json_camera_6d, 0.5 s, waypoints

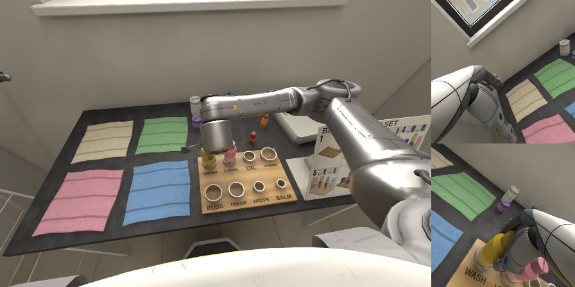R -28 26 626, 0 61 79, -14 -79 60, 46, tips 13 18 134, 26 81 136, 7 81 136, -11 46 60. L -511 -115 343, 0 61 79, 14 78 -61, 104, tips 9 10 133, 25 -112 135, 7 -113 135, -11 -113 131. Base. Head -8 52. Camera 629, 0 -61 -79
{"right": {"position": [-0.028, 0.026, 0.626], "rotation": [-0.991, 0.106, -0.086, -0.136, -0.785, 0.604], "gripper": 0.046, "thumb": [0.013, 0.018, 0.134], "index": [0.026, 0.081, 0.136], "middle": [0.007, 0.081, 0.136], "ring": [-0.011, 0.046, 0.060]}, "left": {"position": [-0.511, -0.115, 0.343], "rotation": [0.990, -0.109, 0.084, 0.138, 0.782, -0.608], "gripper": 0.104, "thumb": [0.009, 0.010, 0.133], "index": [0.025, -0.112, 0.135], "middle": [0.007, -0.113, 0.135], "ring": [-0.011, -0.113, 0.131]}, "base": [0.000, 0.000, 0.000], "head": [-0.138, 0.908]}

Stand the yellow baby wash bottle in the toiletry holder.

{"right": {"position": [-0.028, 0.027, 0.626], "rotation": [-0.991, 0.106, -0.086, -0.136, -0.785, 0.604], "gripper": 0.068, "thumb": [0.012, 0.008, 0.134], "index": [0.026, 0.093, 0.135], "middle": [0.007, 0.094, 0.135], "ring": [-0.011, 0.044, 0.066]}, "left": {"position": [-0.511, -0.115, 0.343], "rotation": [0.990, -0.108, 0.085, 0.138, 0.782, -0.608], "gripper": 0.104, "thumb": [0.009, 0.010, 0.133], "index": [0.025, -0.112, 0.135], "middle": [0.007, -0.113, 0.135], "ring": [-0.011, -0.113, 0.131]}, "base": [0.000, 0.000, 0.000], "head": [-0.139, 0.908]}
